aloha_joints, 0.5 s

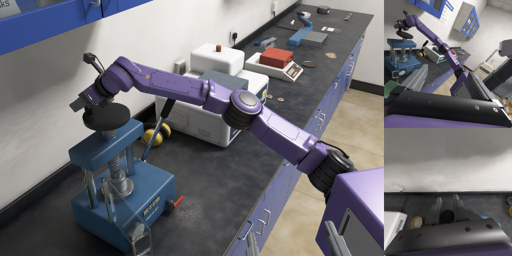R joints 122 44 65 38 63 69 10, 712 -597 478, 66 -45 -60, -56 -83 0, 26. L joints 158 48 46 97 55 -87 142, 389 83 613, -28 -95 -14, -93 24 26, 94. Torso joints 822. Camera 592 343 1003, -19 -80 -57, -97 23 1
[2.750, 0.836, 0.797, 1.692, 0.959, -1.524, 2.483, 1.00, 2.137, 0.775, 1.130, 0.671, 1.097, 1.210, 0.167, 0.28, 0.822]

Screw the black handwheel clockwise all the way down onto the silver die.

[2.761, 0.838, 0.799, 1.706, 0.957, -1.514, 2.482, 1.00, 2.318, 1.063, 1.071, 1.011, 0.980, 1.259, 0.185, 0.23, 0.822]
